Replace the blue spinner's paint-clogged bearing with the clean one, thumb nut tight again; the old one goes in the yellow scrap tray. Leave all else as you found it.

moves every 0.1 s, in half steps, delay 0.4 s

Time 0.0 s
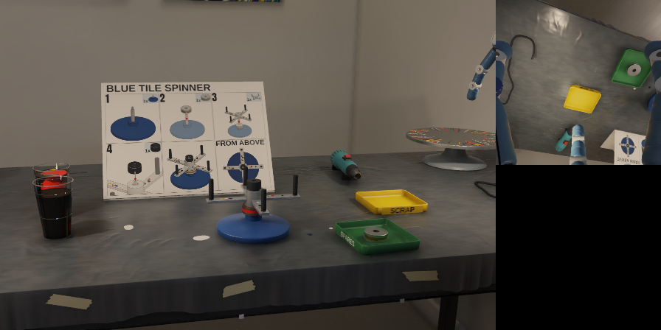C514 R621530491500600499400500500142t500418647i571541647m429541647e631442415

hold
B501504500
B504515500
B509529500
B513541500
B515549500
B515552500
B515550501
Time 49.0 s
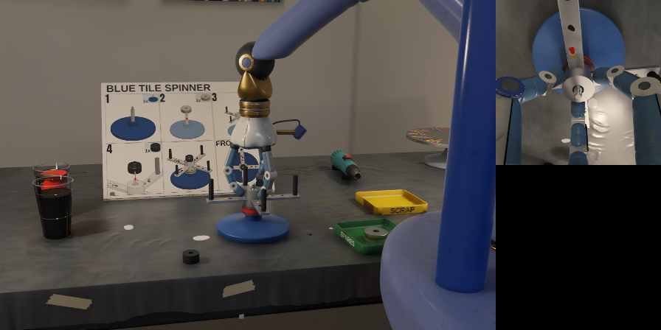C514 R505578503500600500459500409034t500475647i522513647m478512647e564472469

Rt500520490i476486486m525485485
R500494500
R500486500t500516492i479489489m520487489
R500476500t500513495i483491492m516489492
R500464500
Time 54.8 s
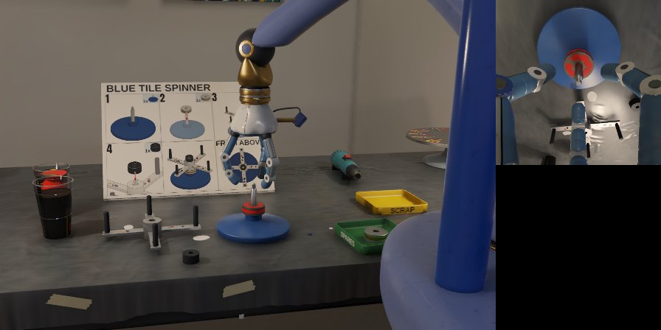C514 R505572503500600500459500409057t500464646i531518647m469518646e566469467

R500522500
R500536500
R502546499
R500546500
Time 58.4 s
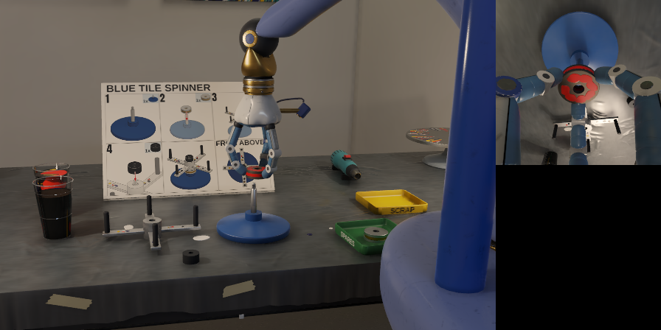C514 R507567504500600500459500409040t500473646i524514646m476514646e569466466

R603512552
R604512554
R604512554
R603514552
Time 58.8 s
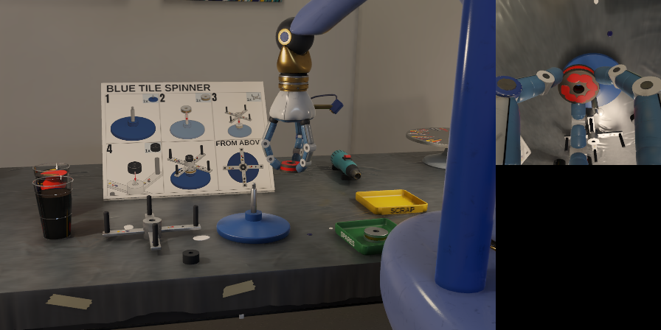C514 R526567514500600499459500409040t500473646i524514646m476514646e579463467

R603512552
R603512552
R603512552
R602516551
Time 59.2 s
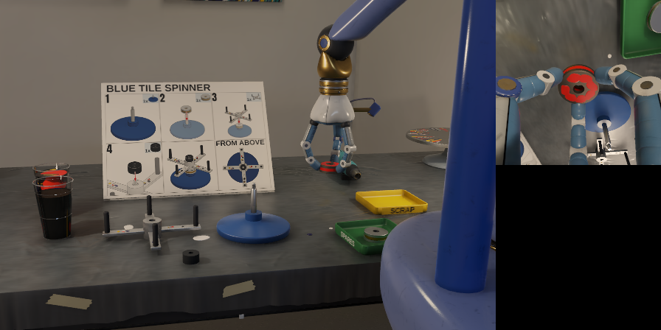C514 R551571526500600499459499409040t500473646i524514646m476514646e593464471

R595520548
R577530538m519490492
R553542527
R529544515
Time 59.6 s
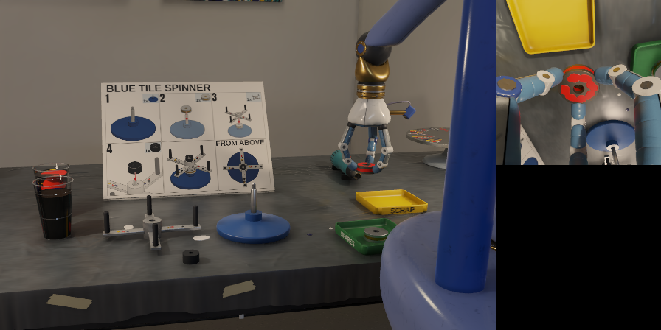C514 R572573537500600499459499409040t500473646i524514646m476514646e603468475

R510536505
R503522501
R500510500
hold
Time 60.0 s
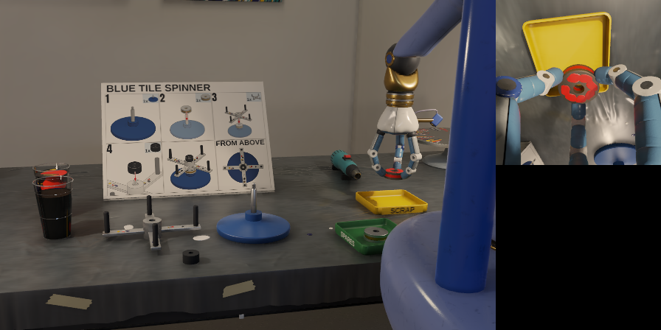C514 R586580544500600499459499409040t500473646i524514646m476514646e608473479

hold
hold
R491510504
R483524506
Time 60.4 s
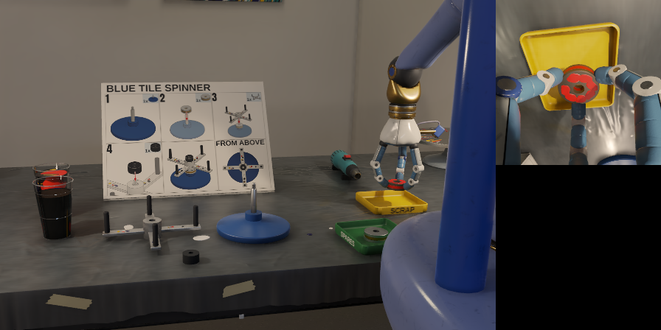C514 R587585545500600500459500409040t500473646i524514646m476514646e609476481

R484538508
R491542504
R498536501
R500522500
R500510500
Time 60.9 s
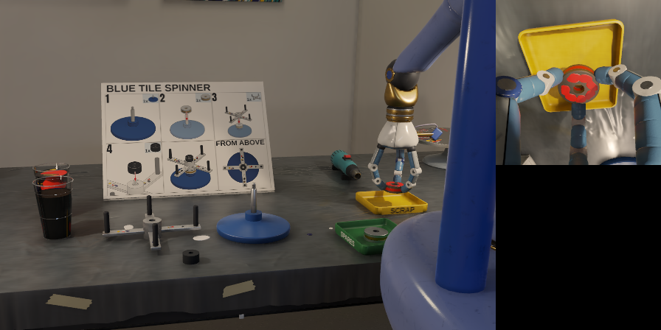C514 R586588545500600499459500409040t500473646i524514646m476514646e608478482

hold
hold
R500500500t500507498i490495497m510495497
Rt500501500i499500500m501500500
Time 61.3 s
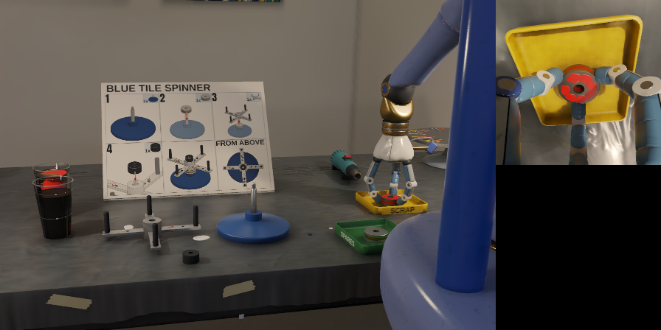C514 R585595546500600499459500409040t500473646i524514646m476514646e607483485

Rt500499500i501500500m499500500
R500498500t500498500i501501500m499501500
R500488500i501501500m499501500
R500474500t500498500i502501500m498501500
R499456498t500494500i505503500m495503500
R496444491
R490442466
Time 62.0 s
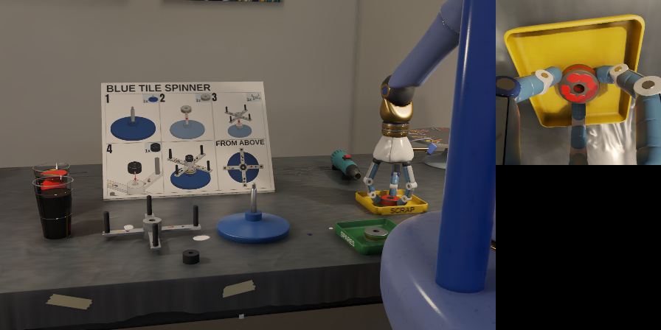C514 R585595546500600500459500409044t500471646i526515647m474515647e607482485

R480450439t500498500
R471470414m499500500
R467488402
R464498397
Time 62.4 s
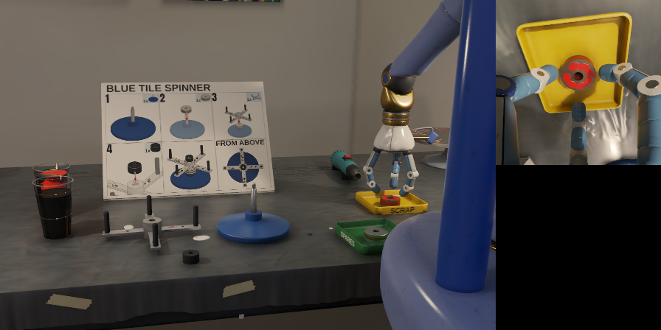C514 R584586545500600500459500409055t500465646i531518647m470518647e607475480

R464500397
R464502397
R464502397
R466500400
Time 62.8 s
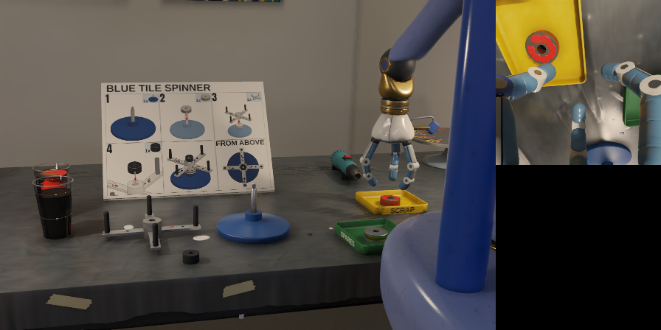C514 R579580530500600501459501409057t500464646i531518647m469518647e605465472

R469500408
R474506424
R479512442
R487518465
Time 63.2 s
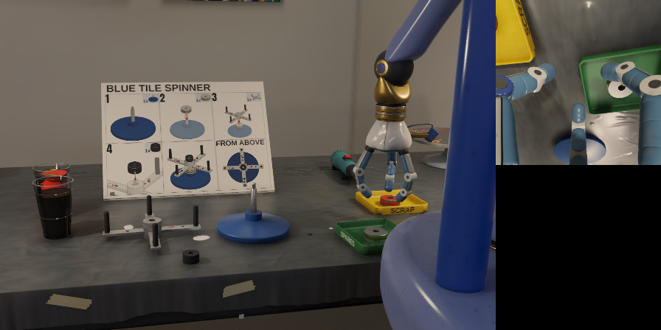C514 R571581508501600501459501409057t500464646i531518647m469518647e600457462

R494520483
R498514494
hold
R500500500
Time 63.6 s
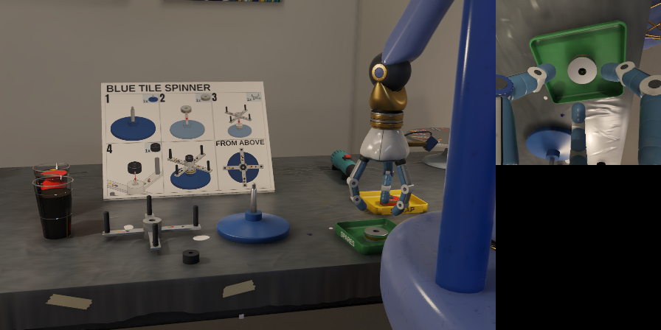C514 R565582491501600500459501409057t500464646i531518647m469518647e595452456

hold
R499502503
R497512507
R498526511
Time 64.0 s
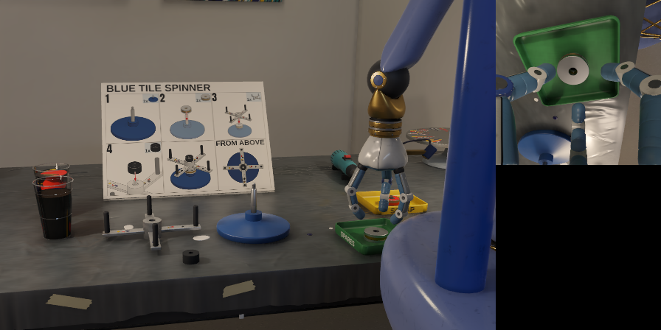C514 R565584490501600500459500409057t500464646i531518647m469518647e594453457

R497538509
R500544504
R500536500
R500524500
R500510500
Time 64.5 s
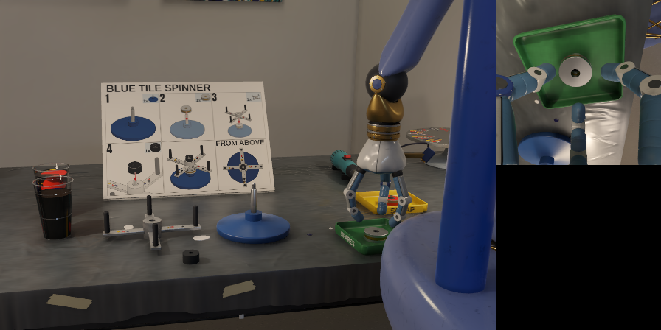C514 R564587491501600499459500409057t500464646i531518647m469518647e594455460

hold
R500500500
hold
Rt500502500i497498500m502499500
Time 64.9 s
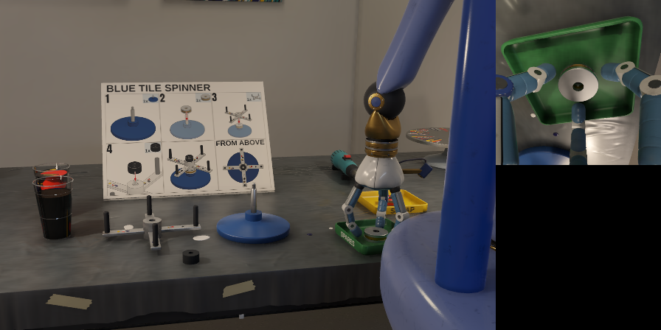C514 R564595492501600499459500409057t500464646i531518647m469518647e591459465

Rt500505500i495497500m504497500
hold
Rt500505500i495497500m504497500
Rt500505500i495497500m504498500
Rt500504500i495497500m504498500
Rt500502500i499500500m504498500
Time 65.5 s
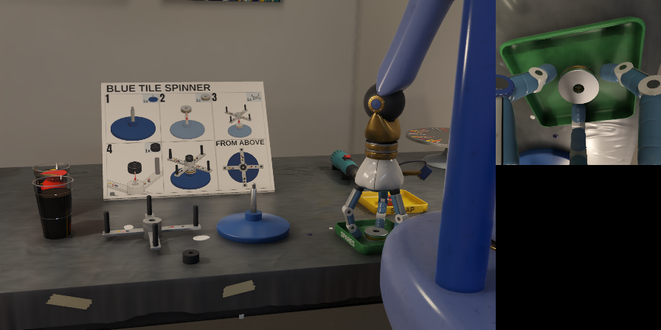C514 R564595492501600500459500409052t500466646i529517647m470517647e590460465

Rt500503499i495497498m504498499
Rt500509496i487493494m512494495
Rt500515494i480489490m518490491
R500498500t500515494i480488490m519489491
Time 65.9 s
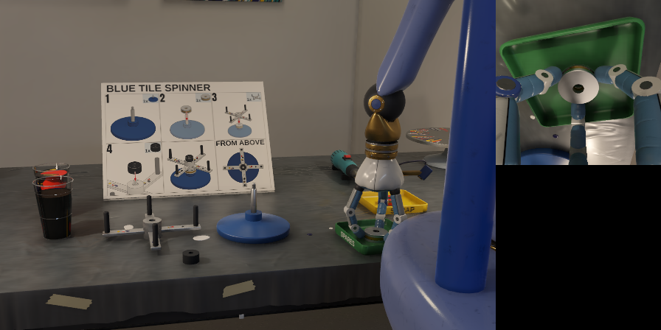C514 R564595492501600500459500409042t500471647i525514647m475514647e590460465

R500486500
R500472500
R500454500e515474464
R500436500e519466452
R493418500
R482406502
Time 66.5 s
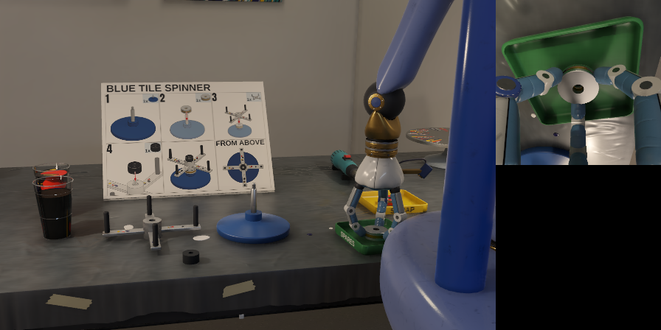C514 R564594492501600500459500409039t500473646i524513646m476514646e591459465

R459410507
R434422512
R411448517
R397470521
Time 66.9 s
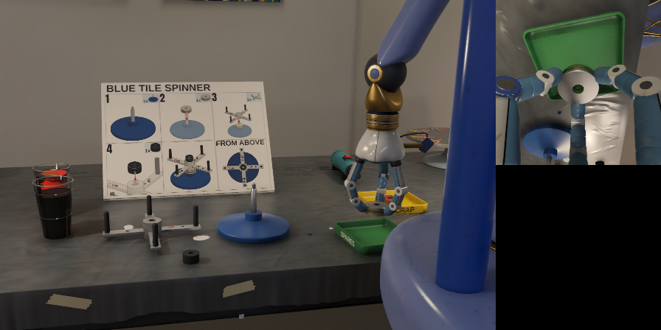C514 R563577492501600500459500409039t500472646i524513646m476513646e595451452

R392488520
R390496519
R390500519
R392500520
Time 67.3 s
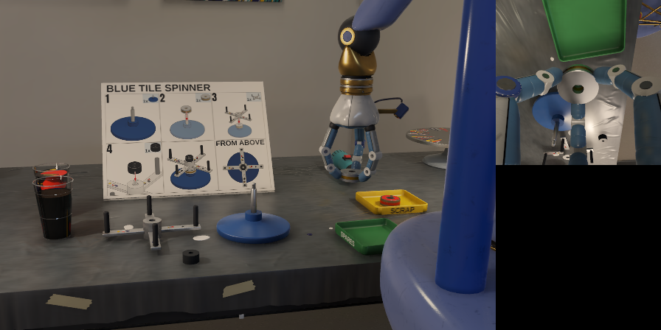C514 R546565495501600500459500409039t500472646i524513646m476513646e590450451

R397500521
R407500518
R423504514
R442510509
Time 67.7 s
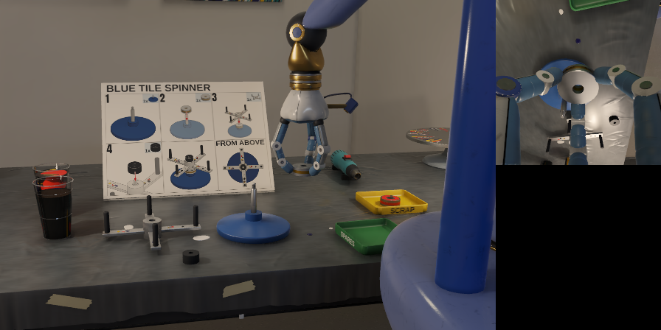C514 R523565500502600499459500409039t500472646i524513646m476513646e579458461

R468516506
R488518503
R498512501
R500504500501500502500
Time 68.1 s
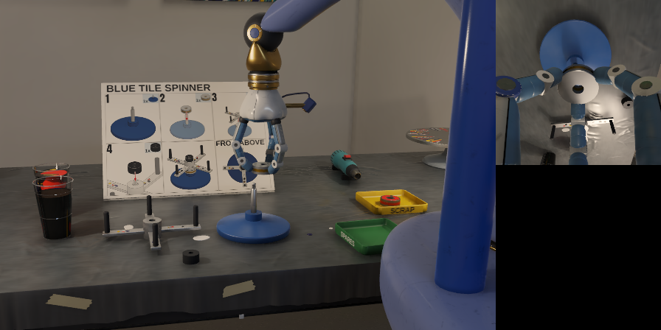C514 R508566503502600499459500409039t500472646i524513646m476513646e571465465

hold
hold
R502500499
R502506499
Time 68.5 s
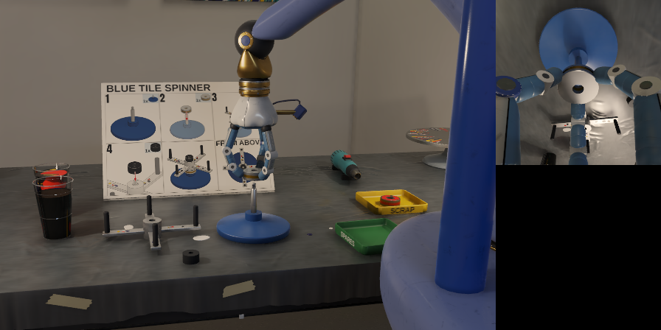C514 R505569503501600499459500409039t500472646i524513646m476513646e567469467

R503510501
R500510500
R500510500
R500510500
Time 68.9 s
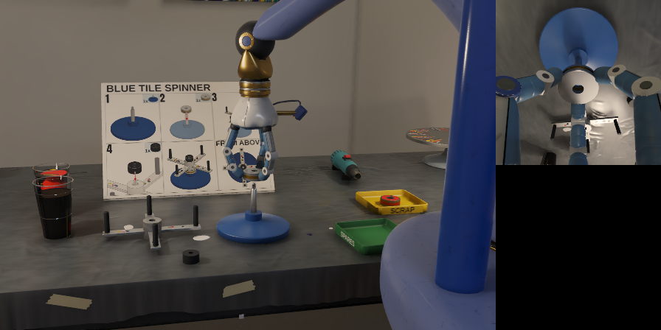C514 R505569503501600500459500409039t500472646i524513646m476513646e568468467

R500510500
R500508500
R500508500
R500510500
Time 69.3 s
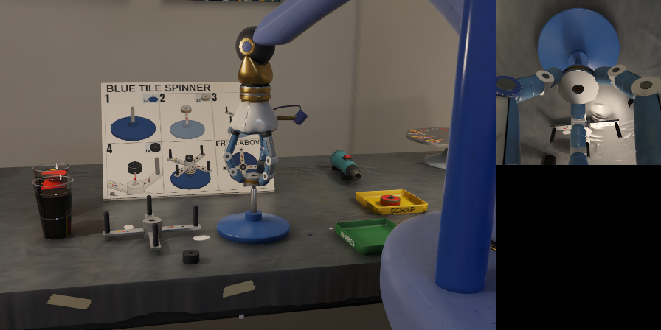C514 R505572503501600500459500409039t500472646i524513646m476513646e567469468

R500510500i481489491
R502510499
R502512499
R502512499
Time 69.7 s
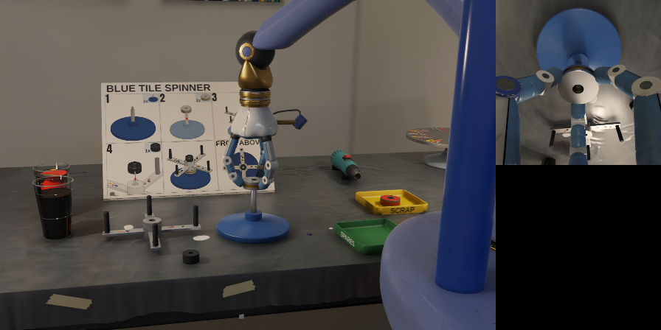C514 R505574503501600500459500409039t500472646i524513646m476513646e566470469

R500510500
R500508500
R501510502
R503510501
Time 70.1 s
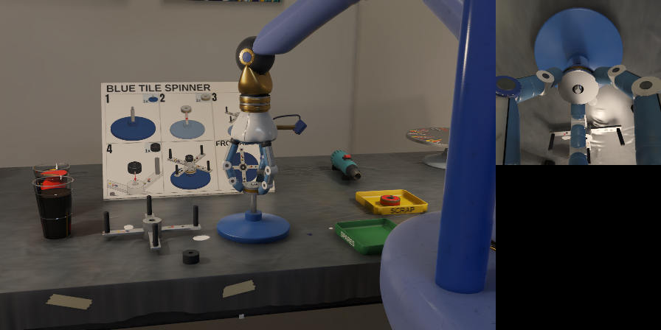C514 R505577503501600499459500409039t500473646i524513646m476513646e566471469

R502510499
R502512499
R500512500
R500510500
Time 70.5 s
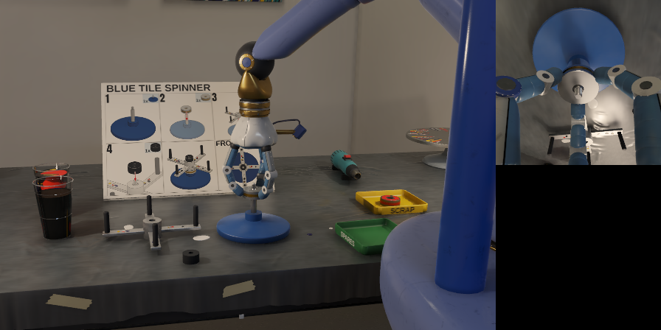C514 R505579503501600500459500409039t500473646i524514646m476514646e565472470

R500510500
R502510499
R501510502
R501510502
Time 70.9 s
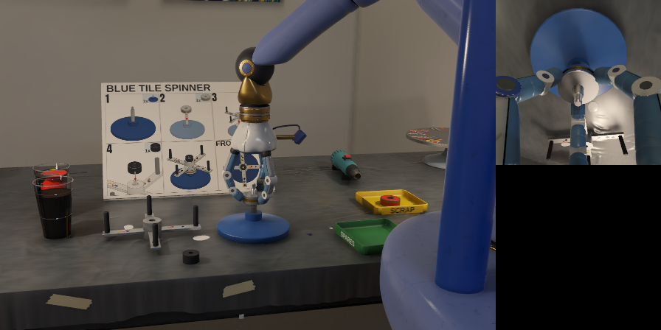C514 R505581503501600499459500409039t500473646i524513646m476513646e565474471

R500510500
R502512499
R502510499
R500510500
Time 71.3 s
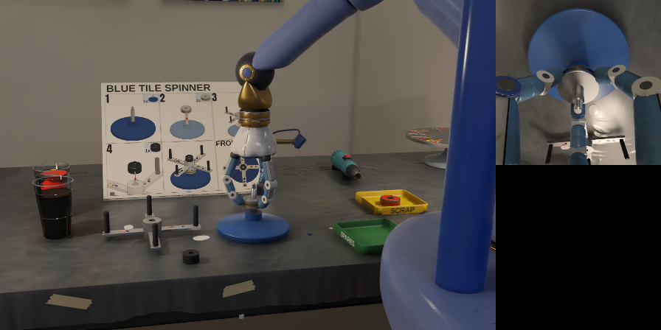C514 R505583503501600500459500409039t500473646i524514646m476514646e564474471

R500508500
hold
hold
Rt500511496i486492494m514492493
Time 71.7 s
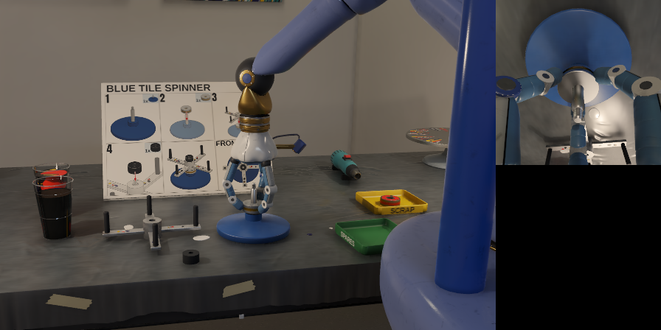C514 R505586503501600499459500409039t500473646i524514646m476513646e564476472

Rt500504499i495497499m505497499
Rt500499500i501500500m499500500
Rt500499500i501501500m499501500
R500492500t500498500i501501500m499501500
R500480500t500498500i502501500m498501500
R500466500t500494500i505503500m495503500
R502458499t500495500i505503500
R502448499
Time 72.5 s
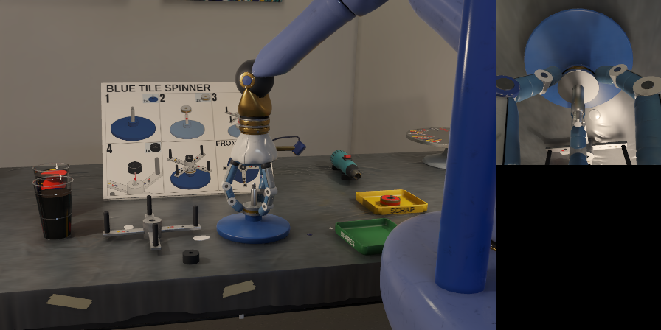C514 R505586503501600500459500409044t500470646i526515647m474515646e564476472

R497438499
R484440498t500499500
R465450494
R435472488
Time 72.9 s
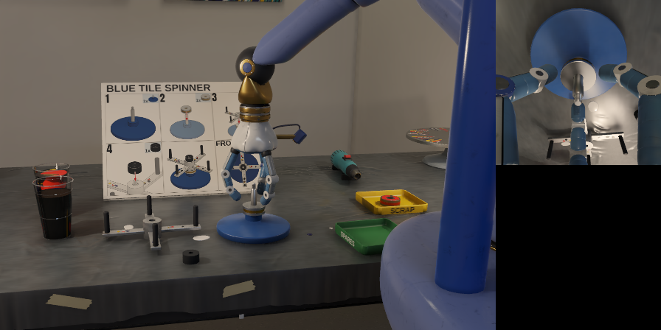C514 R505579503501600500459500409054t500465646i530517647m470517647e565473470

R409494481
R395508478
R392510477
R393510479
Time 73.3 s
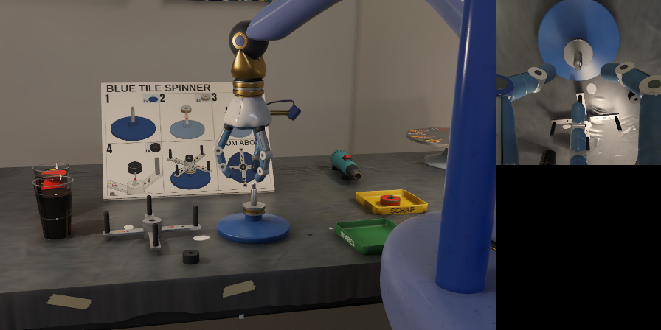C514 R500568502500600500459500409056t500464646i531518647m469518647e566470467

R394510480
R399514480
R409522481
R434536486
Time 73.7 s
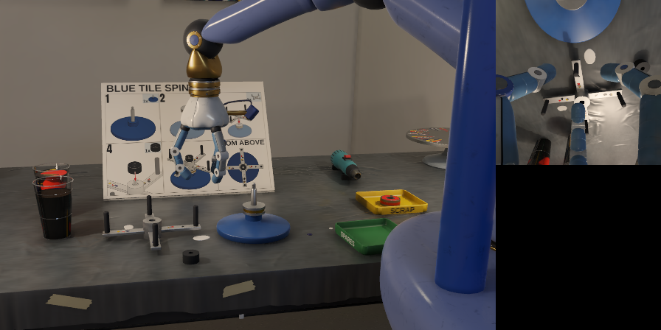C514 R479569498501600499459500409056t500464646i531518647m469518647e551480467

R460546493
R480542499
R493530500
R498516501
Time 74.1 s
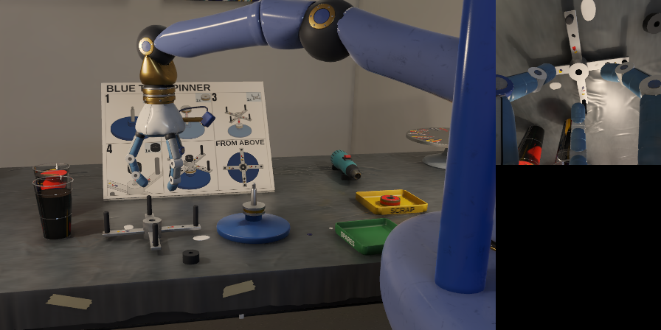C514 R459573494502600499459500409056t500464646i531518647m469518647e534500461

hold
hold
hold
R500514500t500502500i497498500m502499500
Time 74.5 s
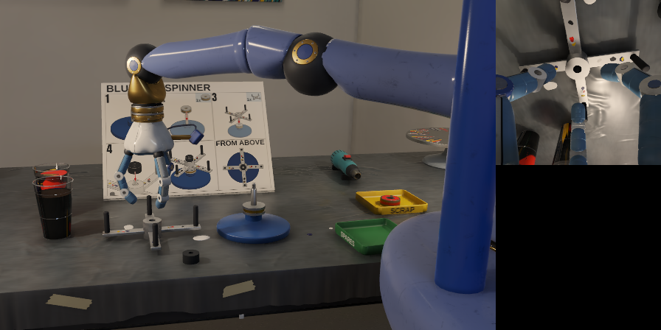C514 R456581494501600499459500409056t500464646i531518647m469518647e528513458

R500532500t500504500i496498500m504498500
R500546500t500501500i498499499m502499499
R501550502t500506499i492495498m509495498
R498540501t500501500i499499500m501500500
R500528500t500506499i493496498m507496498
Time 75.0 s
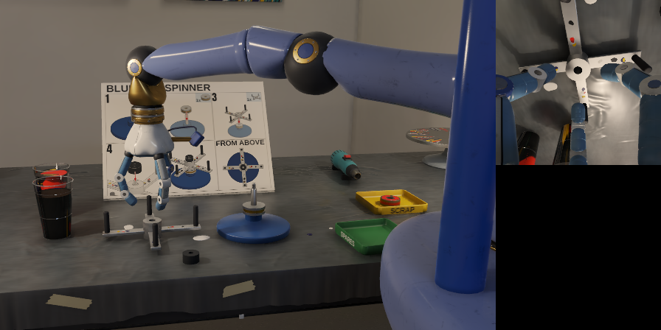C514 R456582494501600500459500409055t500464646i530518647m469518647e528513458

R500512500t500499501i503502501m498502501
hold
hold
hold
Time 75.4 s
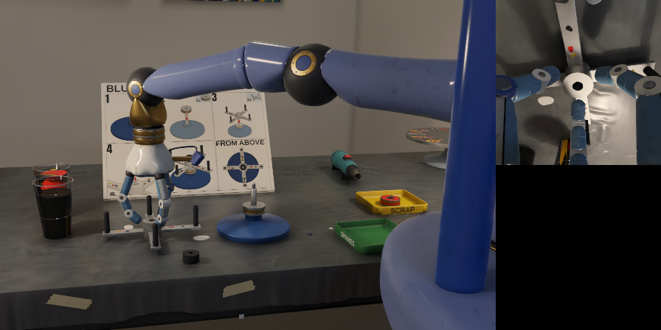C514 R455592494501600499459500409043t500469646i525514646m475515646e527519458

Rt500503500i498499500m501499500
Rt500505500i496498500m503497500
Rt500505500
Rt500505500i496498500m504498500
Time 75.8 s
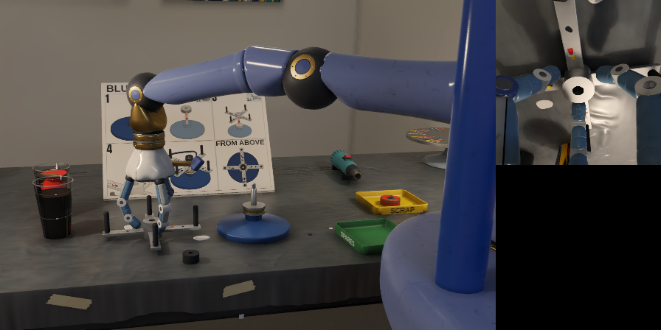C514 R456593494501600500459500409047t500469647i527516646m474516646e527519458

R500500500t500505500i496498500m504498500
Rt500505500i496497500m504498500
Rt500501500i496497500m504498500
Rt500501500i500499500m501500500
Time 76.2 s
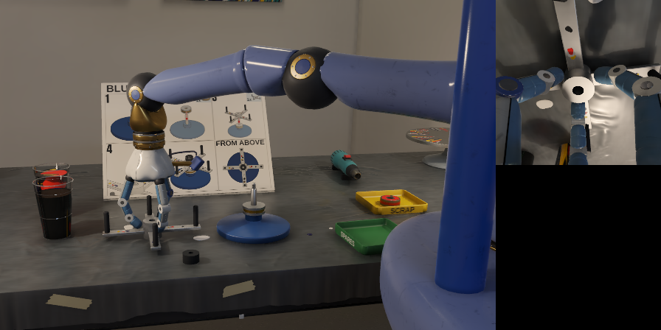C514 R456593494501600500459500409037t500474647i523514646m477513646e527519458

Rt500509497i491495496m509495496
Rt500517493i482490491m518489491
R500498500t500521490i476486486m524486486
R500486500
R500470500
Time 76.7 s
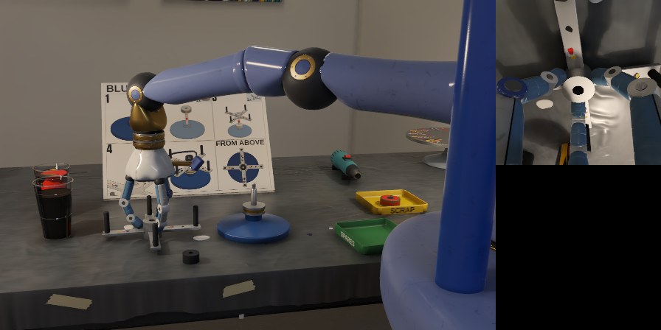C514 R456593494501600500459500409033t500476647i521512647m478513647e527519458

R502450499
R502432499
R506412501
R511400502
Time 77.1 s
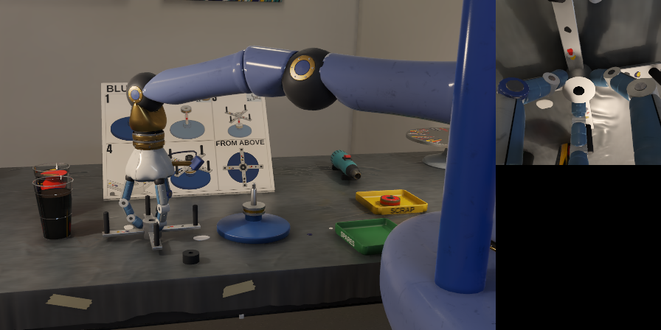C514 R455592494501600499459500409029t500479646i519511646m480512646e527519458

R536402508
R565418512
R594446520
R610474522
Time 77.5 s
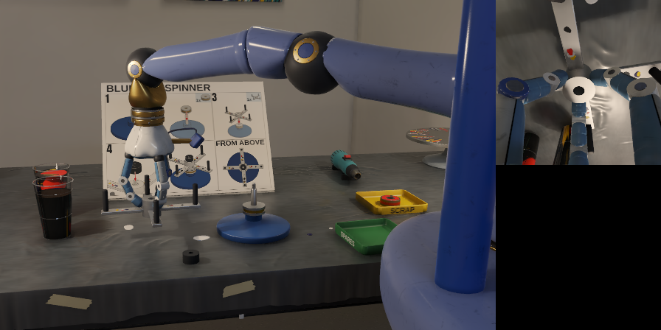C514 R456576494501600500459500409029t500479646i519511646m480512646e529508458

R617492522
R616496520i477487487m522485487
R608498520
R598500520
